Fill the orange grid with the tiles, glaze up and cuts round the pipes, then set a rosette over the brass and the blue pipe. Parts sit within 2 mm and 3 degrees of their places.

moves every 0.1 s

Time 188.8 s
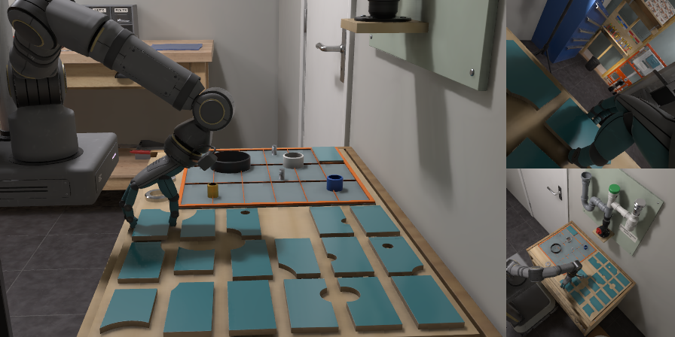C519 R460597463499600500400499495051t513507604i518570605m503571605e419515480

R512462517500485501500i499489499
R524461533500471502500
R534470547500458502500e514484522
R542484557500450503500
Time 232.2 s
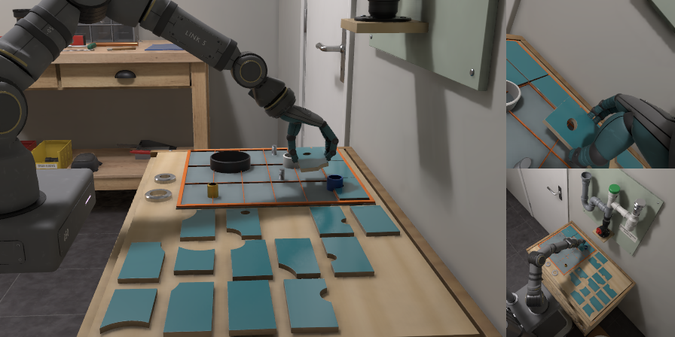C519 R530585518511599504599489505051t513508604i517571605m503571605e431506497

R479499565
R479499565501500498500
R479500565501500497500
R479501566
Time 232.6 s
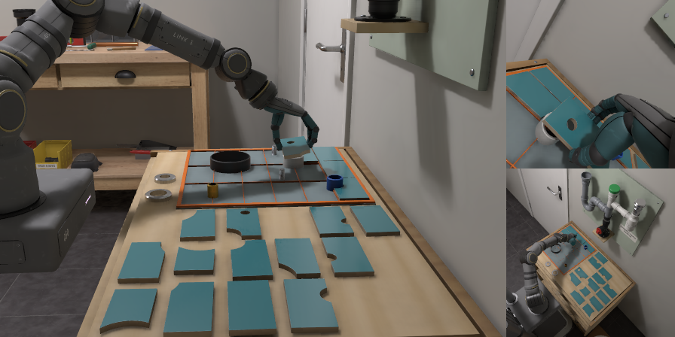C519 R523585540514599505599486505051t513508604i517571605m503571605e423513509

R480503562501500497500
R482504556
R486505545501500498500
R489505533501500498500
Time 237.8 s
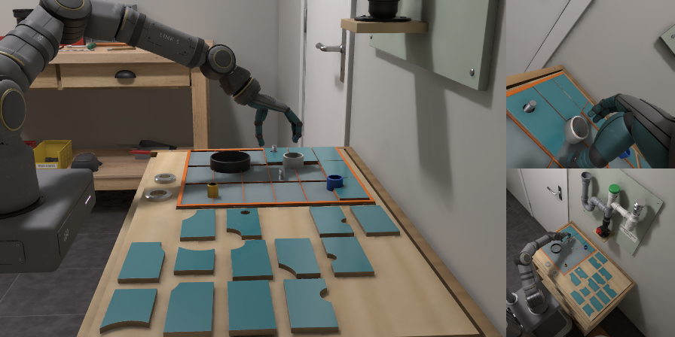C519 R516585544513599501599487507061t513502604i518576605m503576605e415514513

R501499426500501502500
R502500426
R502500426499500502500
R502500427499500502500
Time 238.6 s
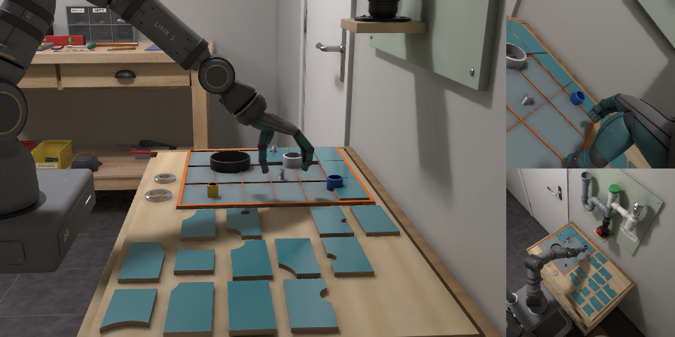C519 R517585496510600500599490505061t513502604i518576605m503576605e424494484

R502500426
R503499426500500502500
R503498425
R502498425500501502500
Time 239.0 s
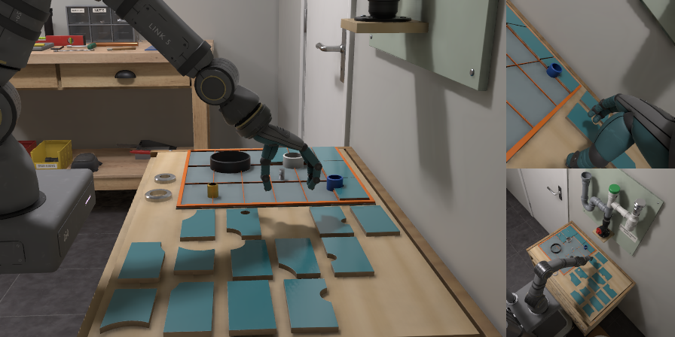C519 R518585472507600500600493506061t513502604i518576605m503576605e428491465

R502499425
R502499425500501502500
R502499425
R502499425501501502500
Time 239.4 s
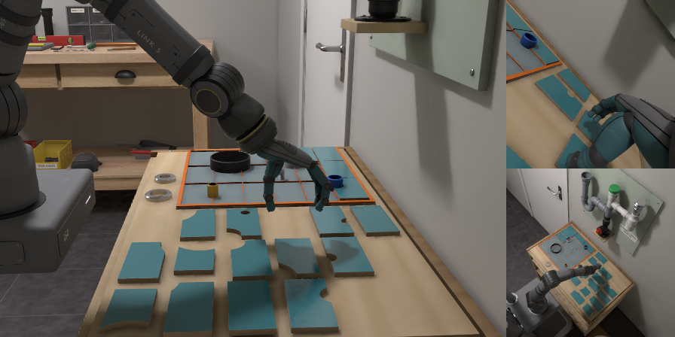C519 R519585448505600500600495505061t513502604i518576605m503576605e428492448

R502500425
R502500425500501502500
R502502426
R502505428
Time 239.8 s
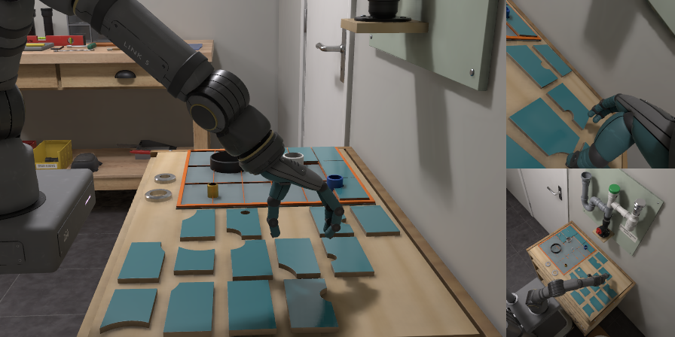C519 R520585423503600500600497504061t513502604i518576605m503576605e429496435

R501513433500501501500
R501519442500501502500e510524472
R501520455e510522479
R501518468e509518485
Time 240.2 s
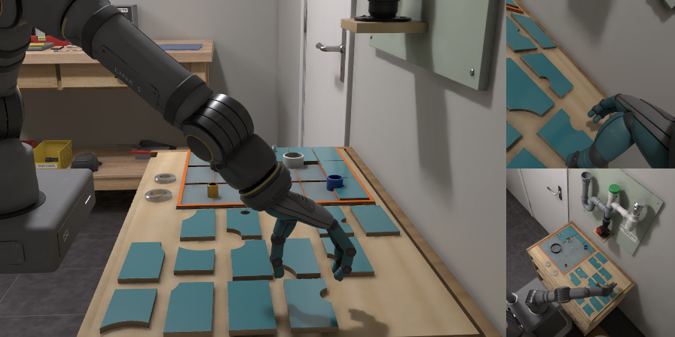C519 R521590403501600500600499504061t513502604i518576605m503576605e431504425

R501511482
hold
R500501498
hold
hold
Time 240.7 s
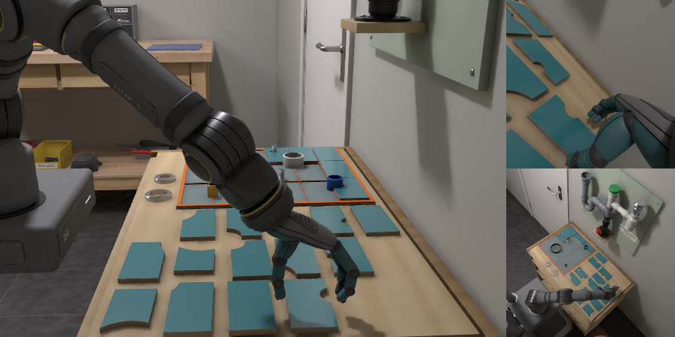C519 R521593398501600500600499503061t513502604i518576605m503576605e433507423

hold
hold
R500500502
hold
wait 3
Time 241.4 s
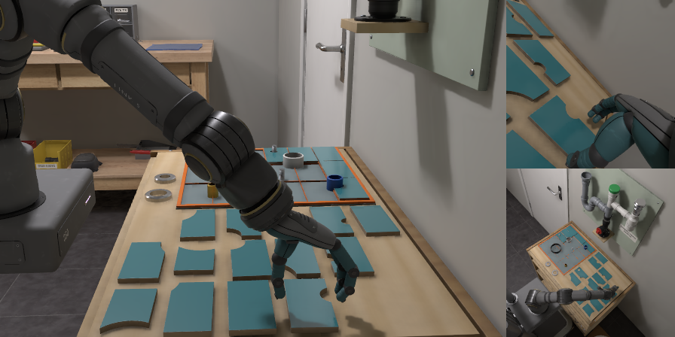C519 R521593399501600500600499503061t513502604i518576605m503576605e432507423

R501507499
R502513499
R502517499
R501515499t500505501i500496501m500497500
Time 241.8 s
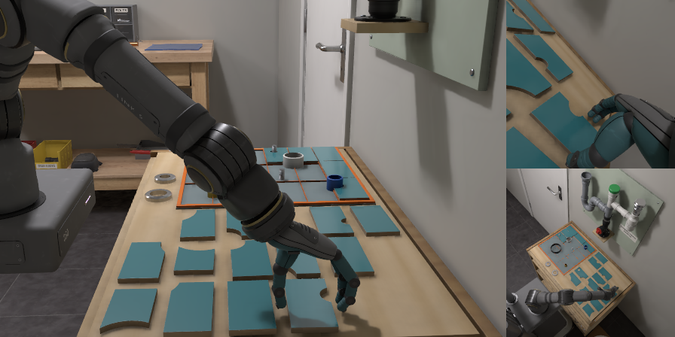C519 R521596399501600500600499503061t513503604i518576605m503576605e433509422

R500510500t500507501i500494501m500495500
Rt500506500i500495500m500495500
R500502500t500499500i500502500m500495500
Rt500503500i500501500m500499500
Rt501510500i500496500m500498499
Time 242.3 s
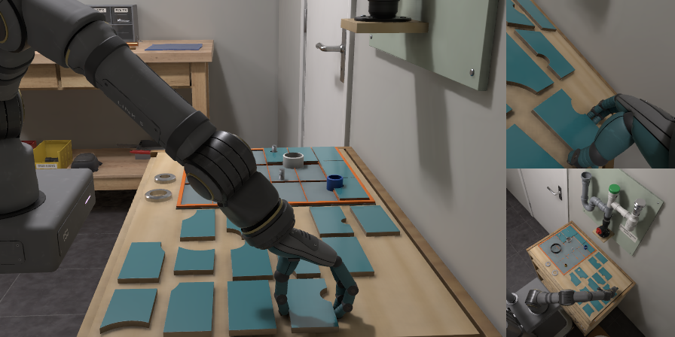C519 R521598399501600500600499503054t512505604i518573606m503572606e434510421

Rt501517499i500490499m500496499
Rm500495499
Rt501518498i500491499m500493499
R501497500
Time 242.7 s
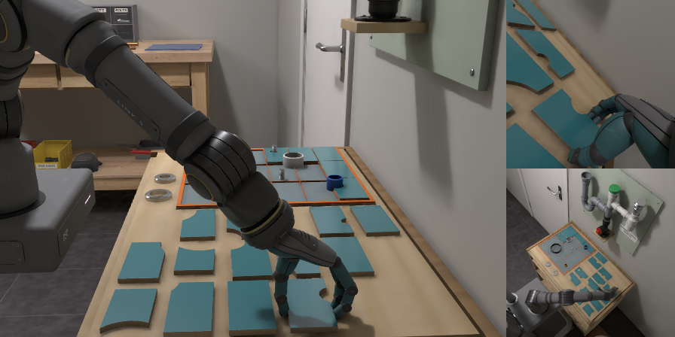C519 R521598398501600500600499503051t513507605i518571605m503571605e434510421

R501490500t501519498i500491499
R502477507
R503463519
R505461537500500498500
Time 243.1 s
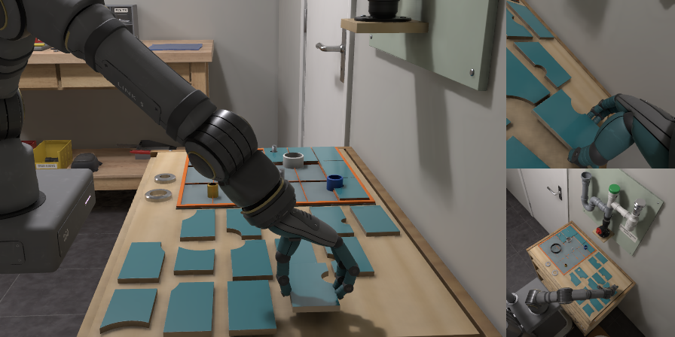C519 R522591402501600500600499503051t513507605i518571605m503571605e433506424

R507470554500499498500
R509483565500499497500
R510493570499499497500
R510497572499499497500
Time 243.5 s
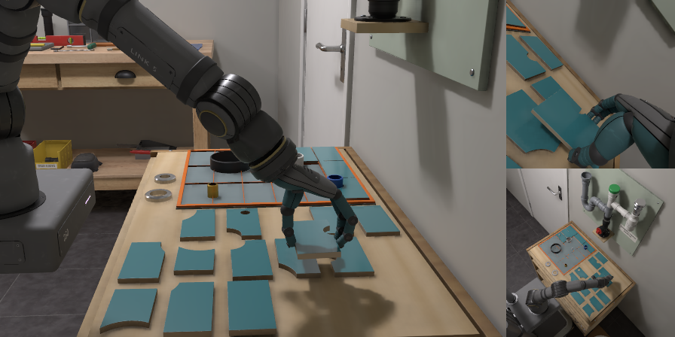C519 R524585422505600499600495504051t513507605i518571605m503571605e432499434

R510499572500499497500
R510499572500499497500
R510500572500500497500
R510500572499500497500
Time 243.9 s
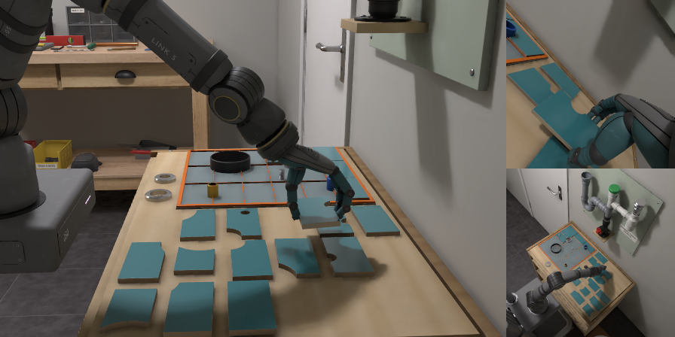C519 R528585446508600499600492505051t513507605i518571605m503571605e434495446

R510499572499499496500
R510499572499499496500
R510499572
R510499573499499497500
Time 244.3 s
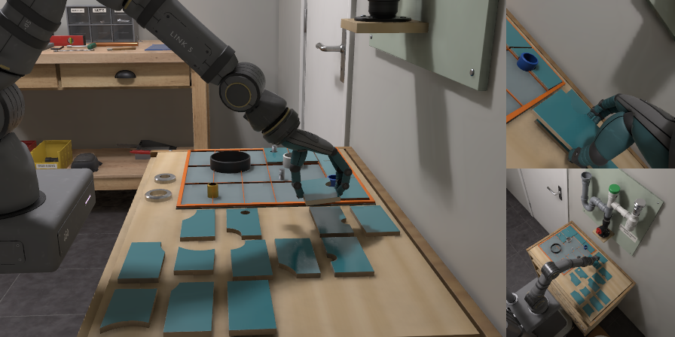C519 R531585469512599498599489505051t513507605i518571605m503571605e436495463

R510500573499499497500
R510500570499499496500
R509501563499499496500
R507501552
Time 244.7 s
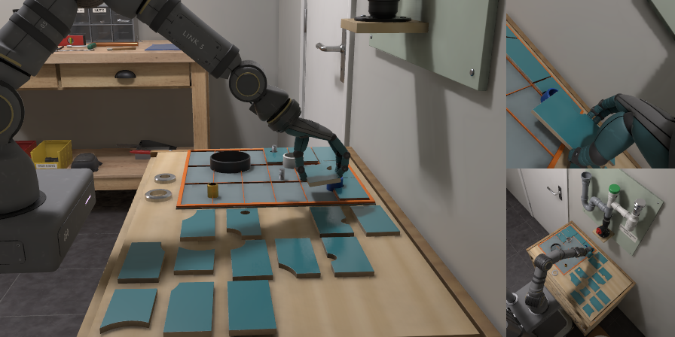C519 R534585492515599497599485506051t513507605i518571605m503571605e435500482

R505501539500499497500
R503501525
hold
hold
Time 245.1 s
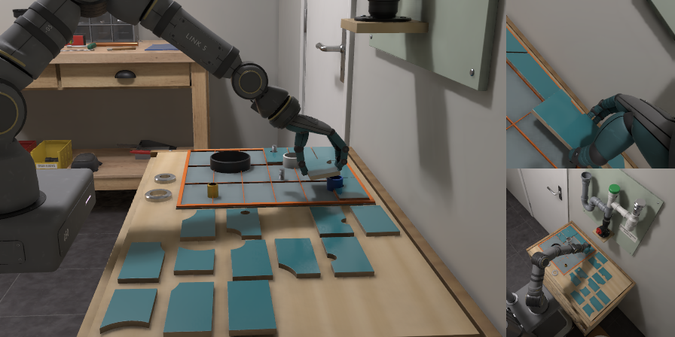C519 R535586500517598497598483507051t513507605i518571605m503571605e434503490

hold
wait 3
R500500498
hold
hold
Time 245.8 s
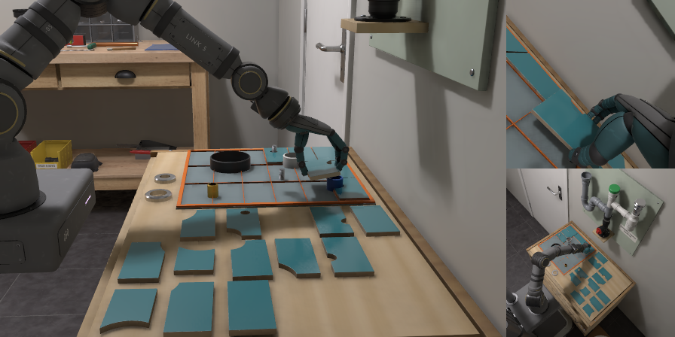C519 R535586500518598497598483507051t513507605i518571605m503571605e434503490

hold
hold
R499505499502500500500
R498510499503499500500
R498516499
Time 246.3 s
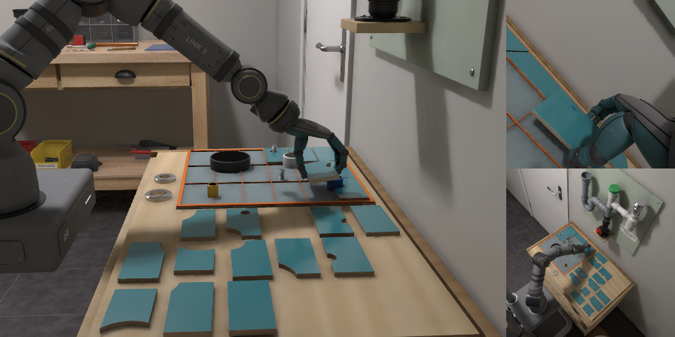C519 R534588500517598499598483507051t513507605i518571605m503571605e435503489

R499518499
R500518499
R500516500501500500500
R500512499
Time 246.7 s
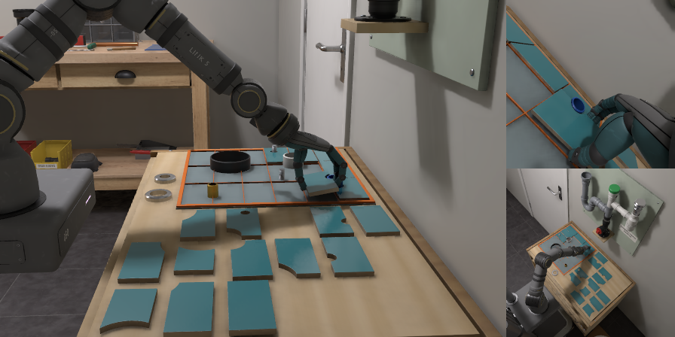C519 R534594500517598500598483507051t513507605i518571605m503571605e438505488

R500507500
R500504500
R500502502
R500502501502500501500
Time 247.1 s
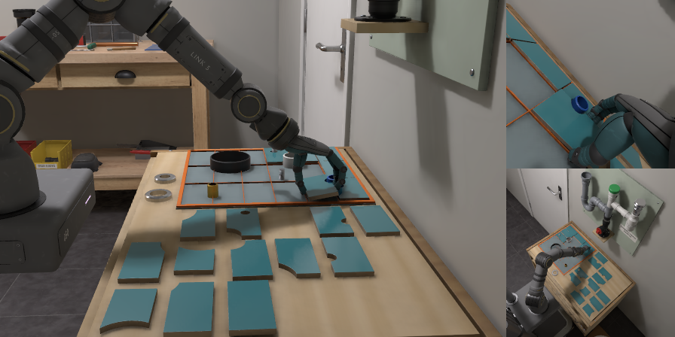C519 R534596501518598500598483507051t513507605i518571605m503571605e439506488

R500502499504500502500
R499502498505500502500
R498502498503500503500t500513499i499493500m501495500
R498501499t500505500i500498500m500498500
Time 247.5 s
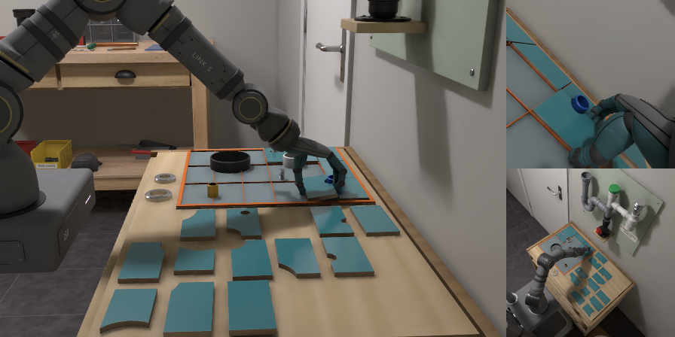C519 R534596500515599504599485506051t513508604i518572605m504572605e440505485

Rt500499500i500501500m500501500
Rt500498500
Rt500497500i500501500m500501500
R499500499t500496500i500501500m500501500
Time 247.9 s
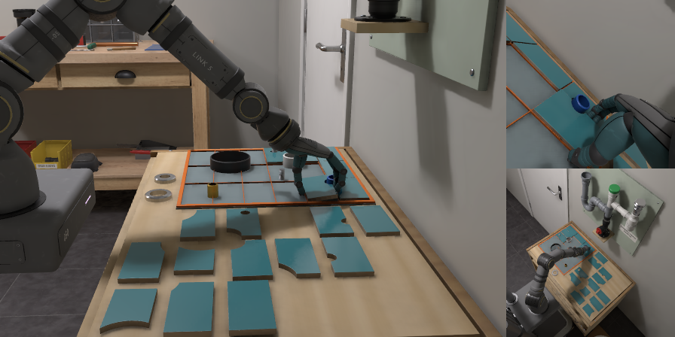C519 R534596500514599504599486506055t513507605i518574605m503574605e440505485

Rt500495500i500502500m500503500
Rt500495500i500502500
Rt499495500m500501500
Rt499495500
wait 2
Rt500497499
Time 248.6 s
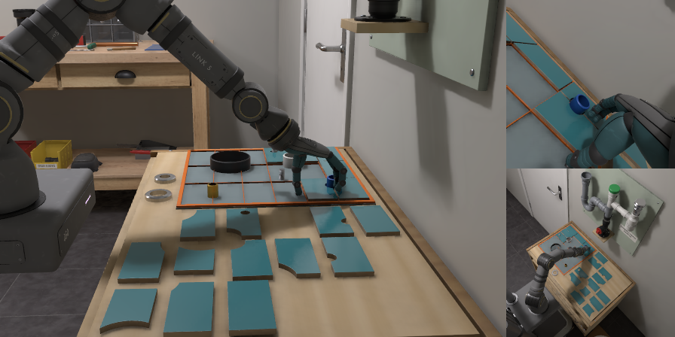C519 R533596500514599504599486506062t513502605i518576605m503576605e440505484

hold
hold
hold
R500488500t500501500i500499500
R500476498t500506501i500496500m500498500
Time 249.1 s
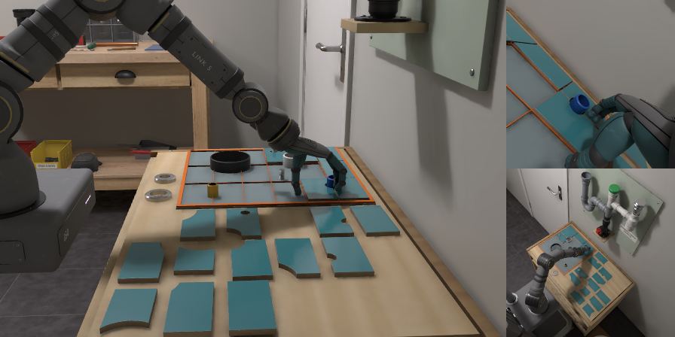C519 R533596500514599504599486506063t513501604i518576605m503576605e440505484

R498467487500500500500t500513501i500492501m500496500
R494469473500500501500t500502500i500500501m500499500
R490478454499501503500i500502500
R487487441
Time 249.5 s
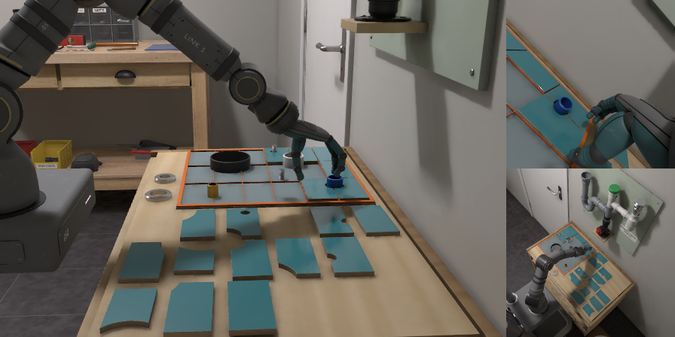C519 R532586494513599504599487506055t513506605i518573606m503574605e436499479

R485494432499501504500
R484497429499500504500t500499500
R484499429499500504500
R484500429499500504500
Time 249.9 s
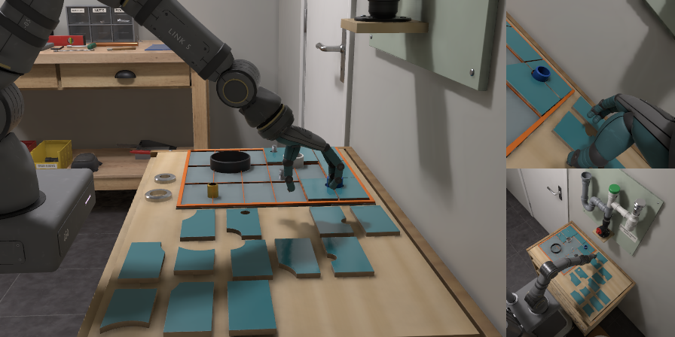C519 R527585471509600503599491506057t512504604i518574605m503575605e434494462

R484502428498501504500
R485505429498501504500
R486512435499501504500
R488518443499501504500e500508468
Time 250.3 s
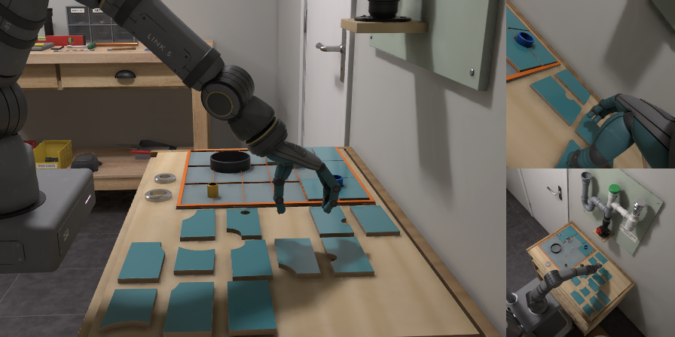C519 R522586448505600500600495505058t512504604i518574605m503575605e431494448

R491519455499501503500
R493517468499501503500
R496511481
R498506491
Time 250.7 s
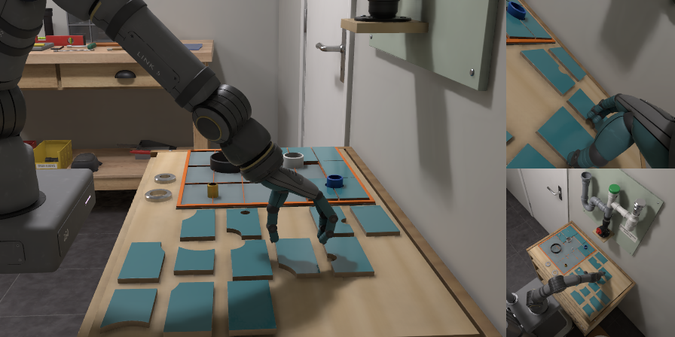C519 R519592436501600500600499505058t512504604i518574605m503575605e432496441

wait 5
R500499500
hold
hold
hold
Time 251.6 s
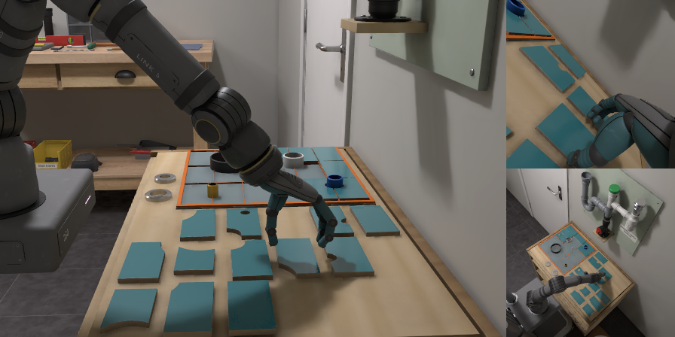C519 R519592435501600499600499504058t512504604i518574605m503575605e433496440

R501506500501500500500
R501511500
R501514500
R501511500
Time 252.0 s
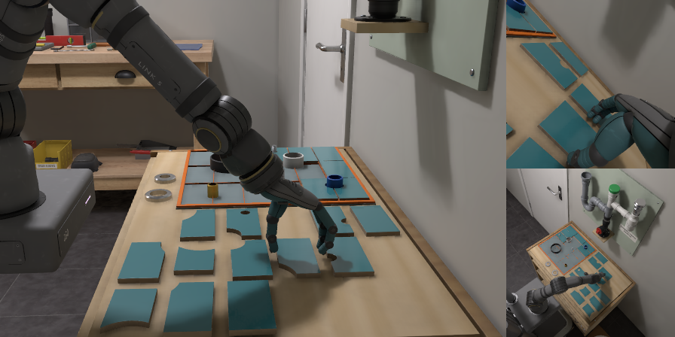C519 R519596435501600500600499504058t512504604i518574605m503575605e434498439

R501508500
R501505500
R501504500
R501504500t500501500i500498500m500497500
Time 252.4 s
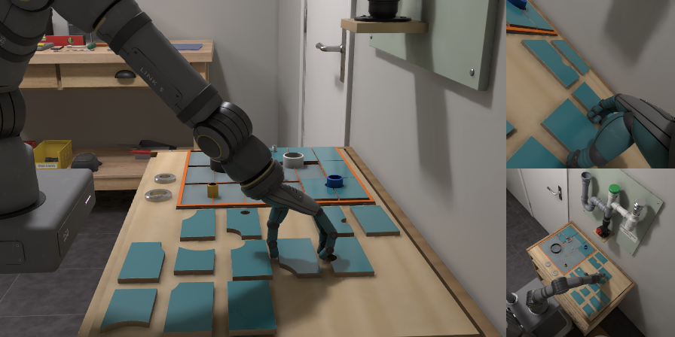C519 R520598435501600500600499504058t512504604i518574605m503575605e435499438

Ri500495500m500495500
R500503500m500495500
Ri500495500m500495500
Rt500504500i500499500m500499500
Rt501511500i500496500m500498500
Rt501517499i500492499m500496499
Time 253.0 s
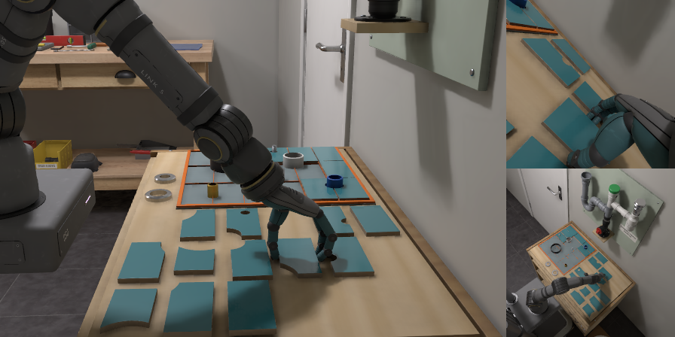C519 R520598435501600500600499504053t512505604i518570605m503571605e435499437

Rt501519499i499490499m500494499
Ri499488499m500493499
R501497500t501519498
R501490500
R500477507
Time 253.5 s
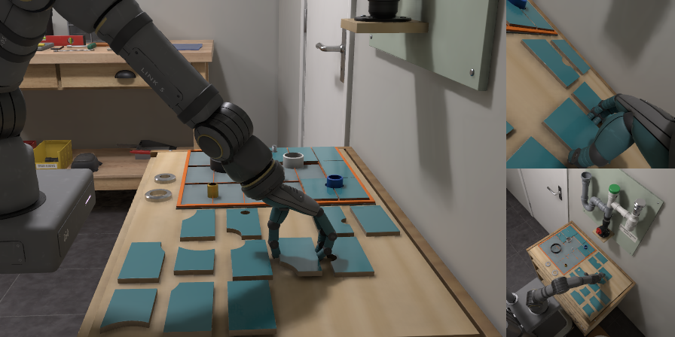C519 R520597435501600500600499504051t513506604i517570605m503570605e435499438

R497463519500500499500
R495461537500499498500
R493470553
R491483565499499498500
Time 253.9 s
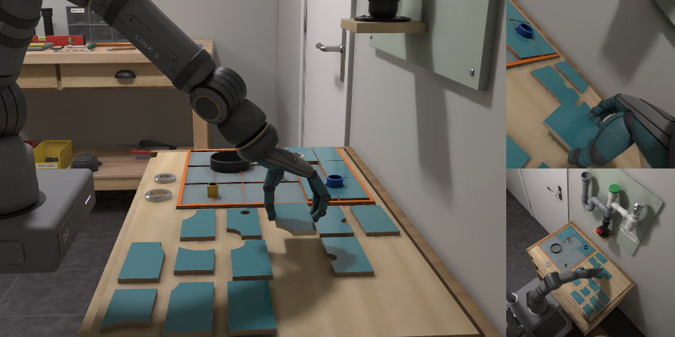C519 R518586448503600500600497505051t513506604i517570605m503570605e429493447

R490493571499500498500
R490497572499500497500
R490499572
R490499573500499497500
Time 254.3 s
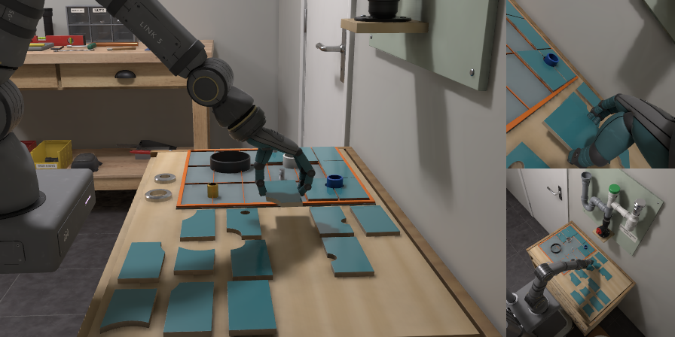C519 R514585471505600499600495505051t513506604i517570605m503570605e426490463

R490500574
R490499574499499497500
R490499574499499497500
R490498574499499496500
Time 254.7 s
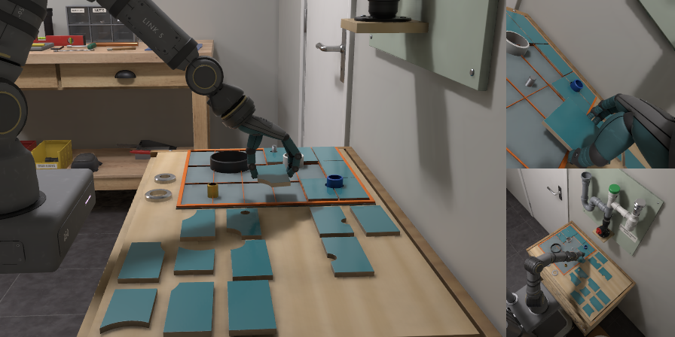C519 R511585495508600499600492505051t513506604i517570605m503570605e421491482

R490498574
R489498574499499497500
R489498574499499497500
R489499573499499497500e474529543
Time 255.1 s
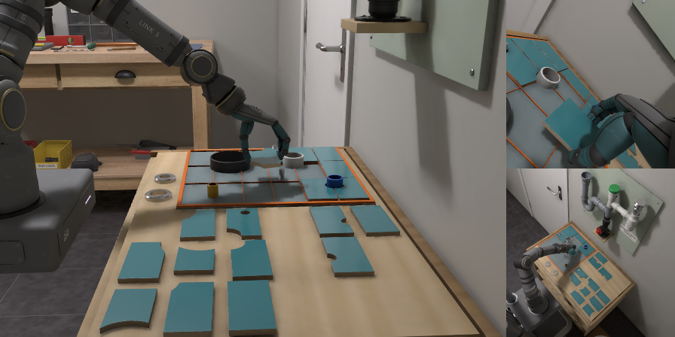C519 R507585519512599497599489506051t513506604i517570605m503570605e412499500

R490499572500500497500
R490500572500500497500
R490501572500500497500
R490503569500499497500t500518498i500488499
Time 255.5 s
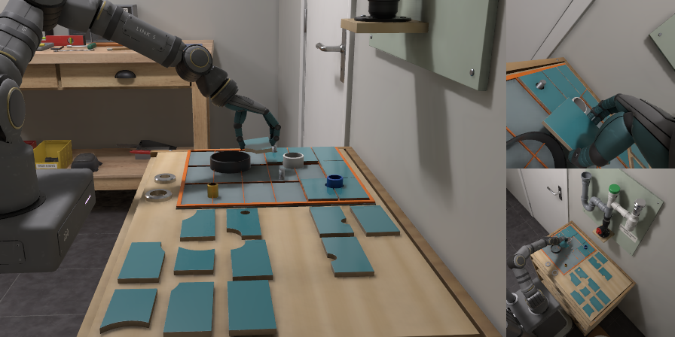C519 R504585543515599497599486506051t513506604i517570605m503570605e405510512

R491505561500499497500
R493506550
R494506537500499498500
R497504524
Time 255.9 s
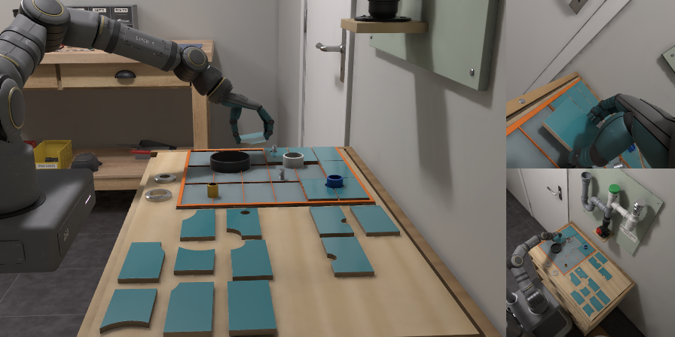C519 R501587560517598497598483507051t512506604i518569605m503570605e403520519

hold
hold
hold
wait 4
R501499498
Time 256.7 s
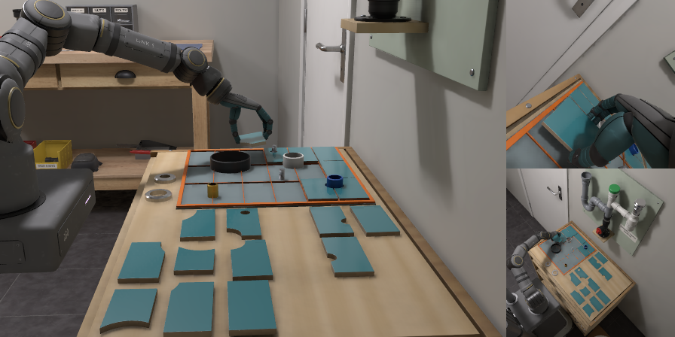C519 R501587562518598497598482508051t512506604i518569605m503570605e403522520

hold
hold
R500499499
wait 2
R500502500501501500500
